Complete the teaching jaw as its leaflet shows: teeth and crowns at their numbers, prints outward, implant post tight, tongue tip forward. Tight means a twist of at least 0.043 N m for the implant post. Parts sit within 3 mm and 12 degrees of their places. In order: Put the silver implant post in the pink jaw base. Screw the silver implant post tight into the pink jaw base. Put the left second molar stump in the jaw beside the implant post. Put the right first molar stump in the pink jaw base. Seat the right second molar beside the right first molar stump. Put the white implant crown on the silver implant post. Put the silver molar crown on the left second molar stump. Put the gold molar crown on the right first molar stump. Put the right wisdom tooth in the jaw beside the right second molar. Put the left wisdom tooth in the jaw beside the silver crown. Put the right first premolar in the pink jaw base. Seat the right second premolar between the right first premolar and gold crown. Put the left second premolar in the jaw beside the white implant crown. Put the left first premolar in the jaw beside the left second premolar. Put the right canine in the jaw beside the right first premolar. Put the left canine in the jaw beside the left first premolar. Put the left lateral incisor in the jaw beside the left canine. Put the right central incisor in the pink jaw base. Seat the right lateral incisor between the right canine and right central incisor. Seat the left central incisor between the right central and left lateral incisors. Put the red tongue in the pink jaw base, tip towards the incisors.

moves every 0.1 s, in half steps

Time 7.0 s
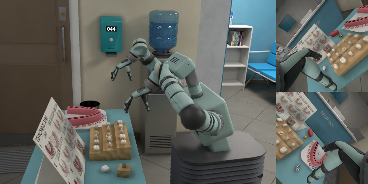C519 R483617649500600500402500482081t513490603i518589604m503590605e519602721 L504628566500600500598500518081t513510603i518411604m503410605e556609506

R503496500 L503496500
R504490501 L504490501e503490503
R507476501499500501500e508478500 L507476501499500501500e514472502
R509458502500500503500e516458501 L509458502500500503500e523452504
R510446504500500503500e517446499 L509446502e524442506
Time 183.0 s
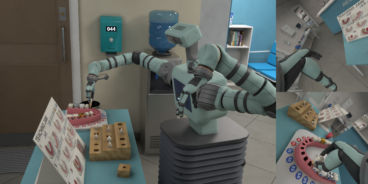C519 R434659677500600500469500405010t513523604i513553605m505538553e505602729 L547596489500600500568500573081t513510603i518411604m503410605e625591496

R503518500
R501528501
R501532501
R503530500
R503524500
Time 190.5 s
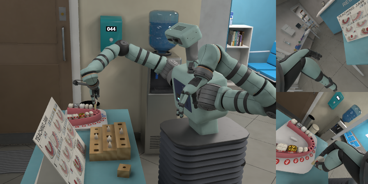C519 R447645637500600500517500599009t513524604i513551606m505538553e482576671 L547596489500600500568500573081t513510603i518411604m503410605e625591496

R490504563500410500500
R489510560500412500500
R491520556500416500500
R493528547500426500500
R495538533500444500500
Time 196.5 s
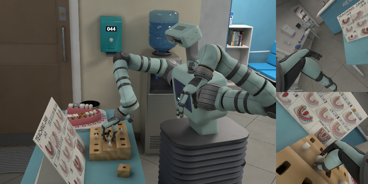C519 R472669574500600500401500487010t513523605i513555605m505536562e483588641 L547596489500600500568500573081t513510603i518411604m503410605e625591496

R501498501i500496500
Rt500502499i500498499
Rt500509498i501494498m500500499
Rt501515497i502491497m500500497
Rt501515496i502489496
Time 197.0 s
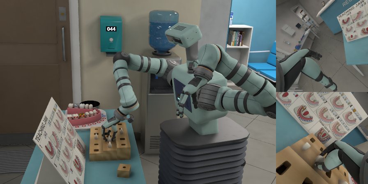C519 R472669573500600500401500487008t513524604i513553605m505536561e483588641 L547596489500600500568500573081t513510603i518411604m503410605e625591496

Rm500500497
Ri501488496m500500497
hold
Rm500500497
hold
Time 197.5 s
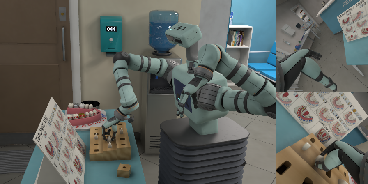C519 R472669573500600500401500487007t513525604i513553605m505537557e483588641 L547596489500600500568500573081t513510603i518411604m503410605e625591495

hold
Rm500500498
R499496501
hold
R500498503m500501498
hold
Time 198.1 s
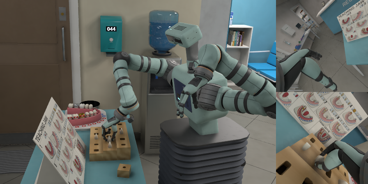C519 R472669573501600500401500487008t513525604i513553605m506537554e483588641 L547596489500600500568500573081t513510603i518411604m503410605e625591495

R503496503
R503490503
R503482503
R503472503
R501462501
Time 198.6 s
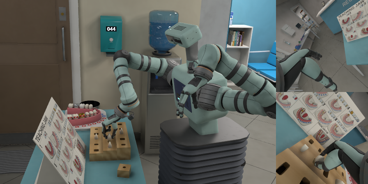C519 R472665573500600500401500487008t513525604i513553605m506538553e483585641 L547596489500600500568500573081t513510603i518411604m503410605e625591496

R499440507500504500500
R495412517500512500500
R490404542500530500500
R480416573500552500500
R472440598503566500500
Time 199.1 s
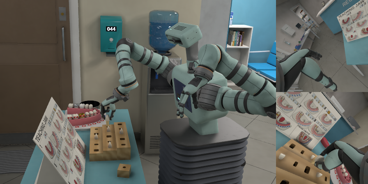C519 R468644585500600499401500516008t513525604i513553605m506538553e487571649 L547596489500600500568500573081t513510603i518411604m503410605e625591496

R466460614503572500500e500478551
R466474620501572499500e498486557
R465484621501570499500e498490560
R465490621503570500500
R465494624503568500500
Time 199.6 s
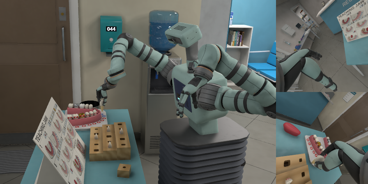C519 R458639617500600499433501574008t513525604i513553605m506538553e486567666 L547596489500600500568500573081t513510603i518411604m503410605e625591496

R465498624503568500500
R463500623503568500500
R463504623503568500500
R466508622503568500500
R466512622503570500500
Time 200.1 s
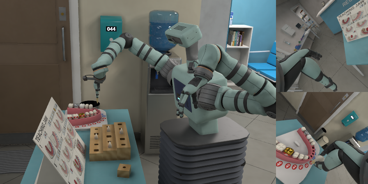C519 R448640650501600499491501600008t513525604i513553605m506538553e487569684 L547596489500600500568500573081t513510603i518411604m503410605e625591496

R465520621503572500500
R468532611503568500500
R473546596501564501500
R482554572501550501500
R490556542501530501500
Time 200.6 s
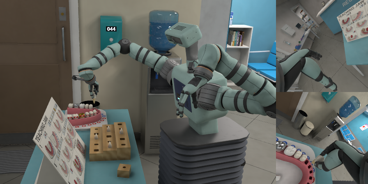C519 R440652674501600499545500589008t513525604i513553605m506538553e485579693 L546596489500600500568500573081t513510603i518411604m503410605e625591496

R497546521501516501500
R500530508
R501516501
hold
hold
hold
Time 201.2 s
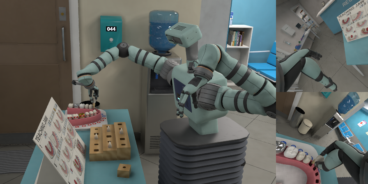C519 R440659676500600500549500587008t513525604i513553605m506538553e483584693 L547596489500600500568500573081t513510603i518411604m503410605e625591496

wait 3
R504496501
hold
hold
R501498501
R501500501
R501508501500502500500
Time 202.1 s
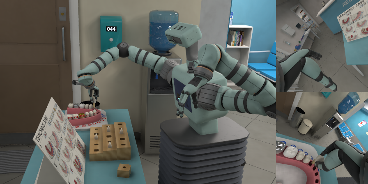C519 R440659676500600500549500587008t513525604i513553605m506538553e483584693 L547596489500600500568500573081t513510603i518411604m503410605e625591496

R501518501
R501530501
R501536501
R501532501
R501524501
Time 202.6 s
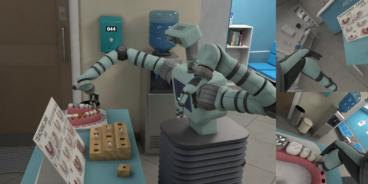C519 R440667676501600500550500587008t513525604i513553605m506538553e481589693 L547596489500600500568500573081t513510603i518411604m503410605e625591496

R501514501
hold
hold
hold
Rt501510497i501491497
R501498501500498500500t500503499i500497499
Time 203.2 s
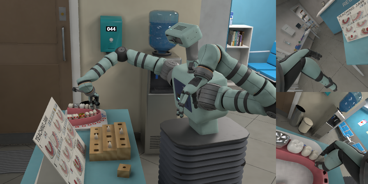C519 R440669676500600500550500587008t512525604i513553605m506538553e481590692 L547596489500600500568500573081t513510603i518411604m503410605e625591496

Rt500499500i500501500
Rt500498500i500501500
Rt500498500i500501500
R501494501t500498500i500502500
R501480501t500495500i500505500m500500501
R503462500m500499505
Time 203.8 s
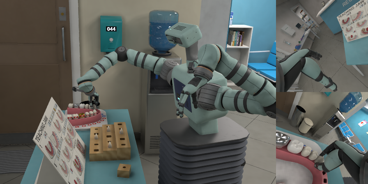C519 R440667676500600500549500587013t512522604i513557605m506538553e481589693 L546596489500600500568500573081t513510603i518411604m503410605e625591496

R510436485500486500500m500500505
R522422466500466500500m500500505
R537434437500444500500m500500505
R549458412500430500500
R551476401500426500500m500500502
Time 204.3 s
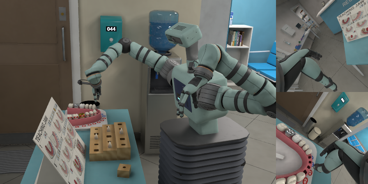C519 R447652662499600500511500599018t512518604i513560605m506537560e485576691 L547596489500600500568500573081t513510603i518411604m503410605e625591496

R552484399501428499500m500500502e496482459
R554488398499430499500
R555492399499432499500
R555494399499432499500
R556498398499432499500
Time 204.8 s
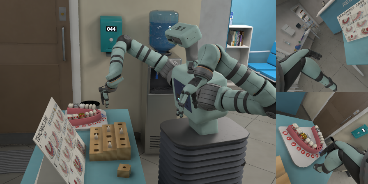C519 R462650634500600501447499584018t512518604i513560605m506537562e485571678 L547596489500600500568500573081t513510603i518411604m503410605e625591495

R555500396499432499500
R554500398499432499500
R554502398499430499500
R554506401497428497500
R551512406497430497500
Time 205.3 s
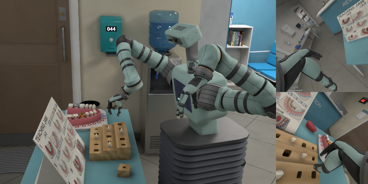C519 R477651605500600501406499533018t512518604i513560605m506537562e486569660 L547596489500600500568500573081t513510603i518411604m503410605e625591495

R545516417497434500500
R533522436497446500500
R523528456497460497500
R511526478497476497500
R505518494497490500500
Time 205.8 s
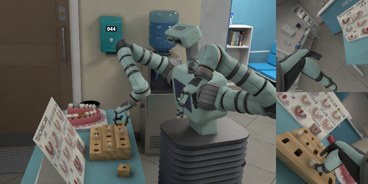C519 R485657589500600501401500489018t512518604i513560605m506537562e485574651 L547596489500600500568500573081t513510603i518411604m503410605e625591495

R503508500
R501502501
hold
hold
hold
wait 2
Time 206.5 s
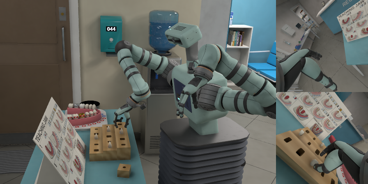C519 R485659589500600500401500488018t512518604i513560605m506537562e485575650 L547596489500600500568500573081t513510603i518411604m503410605e625591495

R499498504
hold
hold
hold
R503516503t501504500i500496500
R503536503
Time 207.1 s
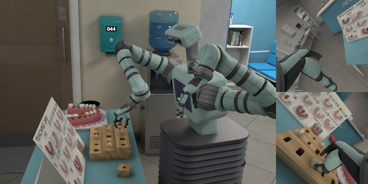C519 R485661589500600500401500488017t512518604i513560605m506537562e484576650 L547596489500600500568500573081t513510603i518411604m503410605e625591495

R501534501500498500500t500504500
R501522501t500504500i500496500
R503508503500500500500i500496500
R502500504t500503500i500496500
Rt500503500i500496500
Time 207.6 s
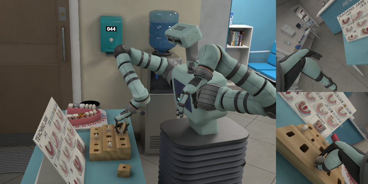C519 R485667589500600500401500487009t513524604i513554605m506537562e483579648 L547596489500600500568500573081t513510603i518411604m503410605e625591495

Rt500503500i500496500
Rt500499500i501496500
Rt500502499i500497499
Rt500507498i501493498m500500498
Rt501513496i501490496m500500497
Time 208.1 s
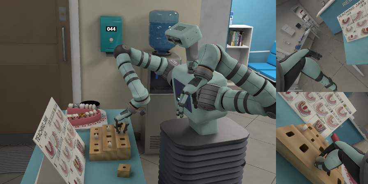C519 R485666589500600500401500487006t513525604i513551605m506537561e483579648 L547596489500600500568500573081t513510603i518411604m503410605e625591495

hold
Ri502490497m500500497
Rt501512497m500500497
R501494501
R501490501t501511497i501490496m500500497
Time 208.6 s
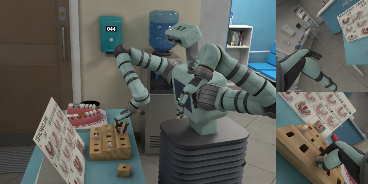C519 R485666589500600500401500487005t513527604i514551605m506537557e483579648 L547596489500600500568500573081t513510603i518411604m503410605e625591495

R500486503
R500482503e498500509
R501470501m500500498e502490510
R500454503500502500500
R496426510500512500500
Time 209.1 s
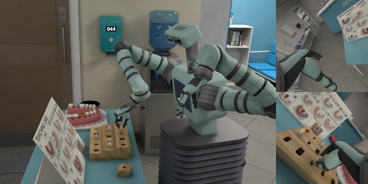C519 R485658590500600500401500489005t513526604i513551605m506537554e484575651 L547596489500600500568500573081t513510603i518411604m503410605e625591495

R492406525500526500500m500501498
R478420555500552500500
R464446583500576500500
R453466600500588500500
R448480609503592500500
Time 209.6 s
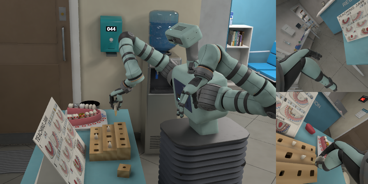C519 R476642609500600499413501549005t513526604i513551605m506538553e488564663 L547596489500600500568500573081t513510603i518411604m503410605e625591495

R447488614503590500500
R447492614501590501500
R449496615503588500500
R447500616503588500500
R447504616501588501500
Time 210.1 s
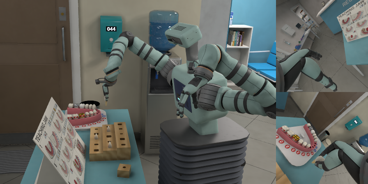C519 R461641639501600499478501598005t513526604i513551605m506538553e488566679 L547596489500600500568500573081t513510603i518411604m503410605e625592495

R447508616503588500500
R450516613503590500500
R451524609504590501500e487546539
R457536596503582503500
R466548580501572501500
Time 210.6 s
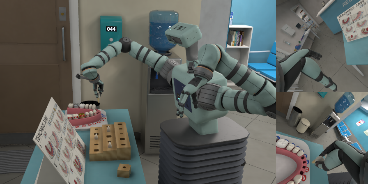C519 R447648667500600499556500583005t513526604i513551605m506538553e486576692 L547596489500600500568500573081t513510603i518411604m503410605e625591496

R478554552501550501500
R489552528501528501500
R498538511501514501500
R502522504
hold
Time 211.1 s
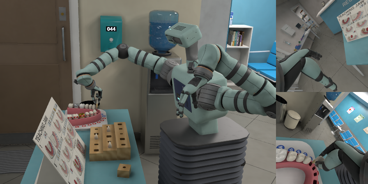C519 R445659673500600500572499570005t513526604i513551605m506538553e482586694 L547596489500600500568500573081t513510603i518411604m503410605e625591496

R503500500
hold
R501498501
R501500501
R501508501
R500518500
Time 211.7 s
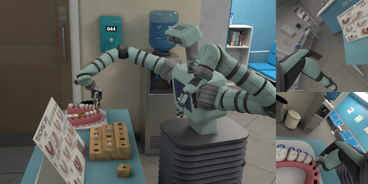C519 R445660673500600500572500570005t513526604i513551605m506538553e482587694 L547596489500600500568500573081t513510603i518411604m503410605e625591496

R500528500
R503534500
R503532500
R501524501t502511497
R501512501499500501500
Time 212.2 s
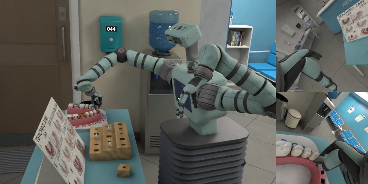C519 R444669672500600500572499570005t513527604i513551605m506538553e480592693 L547596489500600500568500573081t513510603i518411604m503410605e625591496

hold
hold
hold
Rt501508498i501492498
R500498503500498500500t500503499i500497499
Rt500499500i500501500
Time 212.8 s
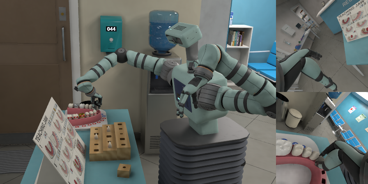C519 R444669672500600500571500571006t513526604i513552605m506538553e480592693 L547596489500600500568500573081t513510603i518411604m503410605e625591496

Rt500498500i500501500
Rt500498500i500502500
R503494503t500497500i500502500
R503480503t500495500i500505500m500500501
R503462497500498500500i500505500m500499505
R510442474500478500500
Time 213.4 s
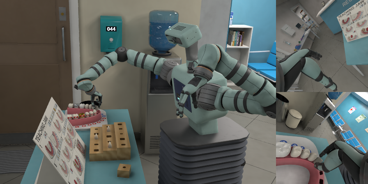C519 R444665672500600500570500571014t512521604i513557605m506538554e481590693 L546596489500600500568500573081t513510603i518411604m503410605e625591496

R517432445500456500500m500500505
R523446416500440500500t500499500i500501500m499500505
R528468396500430500500i500501500
R530482388500426500500m500499503
R529488386499428499500m500500502
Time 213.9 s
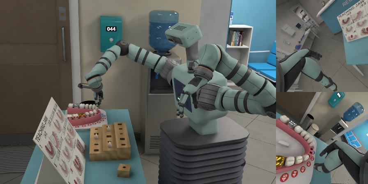C519 R451654648499600500520500598016t512520604i513560605m505537561e482579681 L547596489500600500568500573081t513510603i518411604m503410605e625591496

R530490388499432499500
R533492388500434500500m500500501
R532494386500434500500
R530496388499434499500
R530496388497434500500
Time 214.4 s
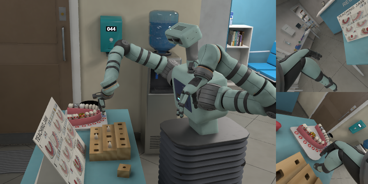C519 R459653616500600501456499590016t512519604i513560605m505537562e483575659 L547596489500600500568500573081t513510603i518411604m503410605e625591496

R530498388497436500500
R530500388497434500500
R529502386497432500500e512514441
R529502386497432500500
R529506389497430500500
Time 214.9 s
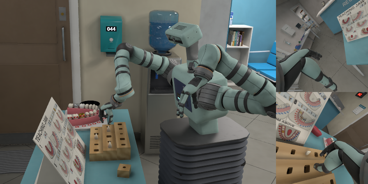C519 R468653584500600501411499546016t512519604i513560605m505537562e487576640 L547596489500600500568500573081t513510603i518411604m503410605e625591496

R527510398497430500500
R523514408497436500500
R517522430497446500500
R513526453496458499500
R506522476496476499500
